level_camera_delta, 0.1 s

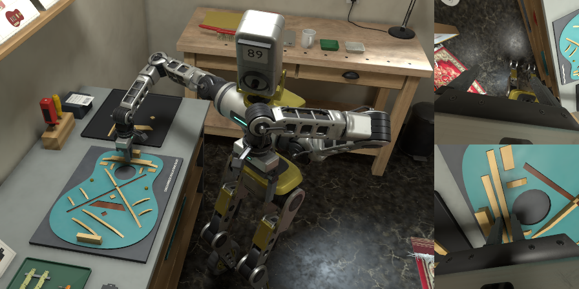R -333 1125 1273, 1 100 0, -18 0 -98, 18. L 112 756 757, 0 100 0, -67 0 74, 110. Base. Camera 1181, 2 64 77, 100 -3 0

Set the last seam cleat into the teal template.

R503486519500505501500 L500500500
